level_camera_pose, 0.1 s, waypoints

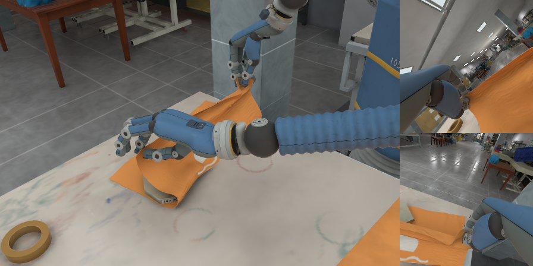R 114 591 1133, -9 97 -24, -63 13 76, 0, tips 26 75 196, 37 92 200, 7 89 198, -22 83 193. L -164 603 753, -65 75 10, 69 64 -34, 10, tips 34 -87 187, 38 -109 202, 7 -138 199, -22 -139 194. Camera 737, -3 58 82, 100 6 0
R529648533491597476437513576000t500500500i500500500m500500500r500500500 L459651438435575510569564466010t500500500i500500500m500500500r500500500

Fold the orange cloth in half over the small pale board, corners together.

R517657543490598484461511592000t504521491i499483494m501494497 L451660445434575509568565466000t501496498i500512497
